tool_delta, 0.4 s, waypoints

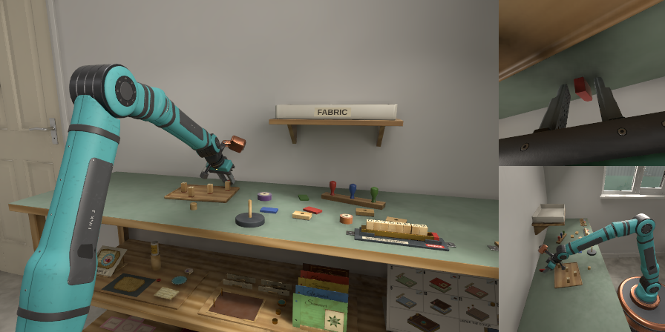R -95 343 1359, 32 78 54, -86 0 51, 34. Base. Camera 1163, 0 20 98, 100 1 0

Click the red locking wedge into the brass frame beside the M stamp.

R502498503499500499500 B500499500
